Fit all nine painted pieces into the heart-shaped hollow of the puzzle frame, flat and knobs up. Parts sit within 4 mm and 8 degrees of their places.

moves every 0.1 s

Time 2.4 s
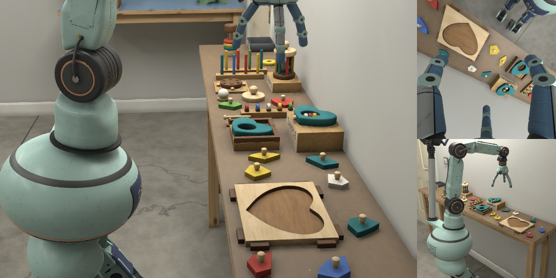C523 R533572539500600499494501600142t500418647i571541647m429541647e449499562

hold
hold
hold
hold
R499500504500497500500t500512500i490494500m510494500
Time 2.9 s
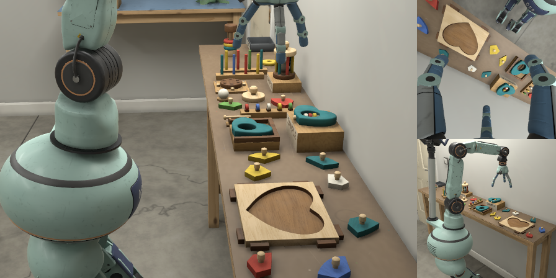C523 R533572539500600499494501600142t500418647i571541647m429541647e449499562

R499501510500493500500
R497503523500487500500t500510499i491495499m509495499
R494505536500481500500t500507499i491495499m509495499
R493508546500477500500t500506500i490495500m510495500
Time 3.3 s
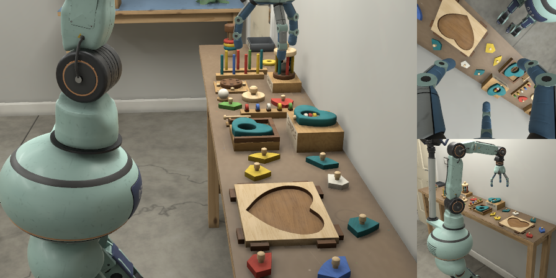C523 R532573549500600499475501597118t500432646i558533647m442533647e446499562

R492512549501476500500t500506500i490494500m510494500
R492517550501477500500t500506500i489494500m511494500
R492522550501477500500t500507500i490494500m510494500
R493526550501477500500t500508500i490494500m510494500
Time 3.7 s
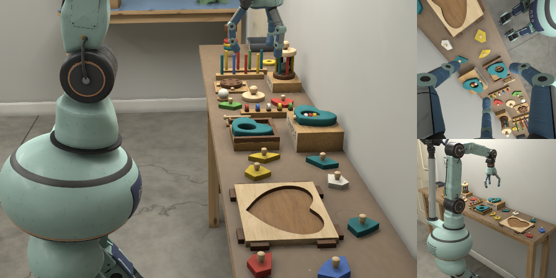C523 R529581571500600499443501582093t500440646i545526647m455526647e444498563

R493530551501476500500t500508500i490494500m510494500
R493535551501476500500t500509500i490494500m510494500
R492537551501477500500t500509500i490494500m510494500
R492540551501476500500t500511500i490494500m510494500
